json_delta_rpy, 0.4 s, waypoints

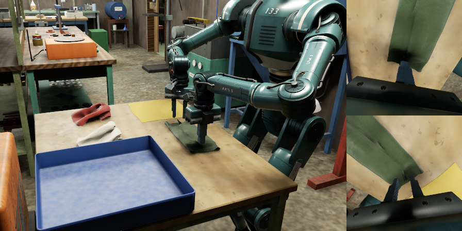R 377 -114 51, 0 -1 -100, 82 -57 0, 30. L 392 105 42, 1 0 -100, -100 1 -1, 0. Base. Camera 873 958 518, -37 -85 -37, -92 40 2

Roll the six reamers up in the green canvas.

{"right": {"position": {"x": -4.0, "y": -0.4, "z": -23.8}, "rotation": {"roll": 0.0, "pitch": 0.0, "yaw": -4.9}}, "left": {"position": {"x": -2.0, "y": 0.7, "z": -17.3}}, "base": {"forward": -0.2, "left": 0.1, "turn_left": 0.0}}
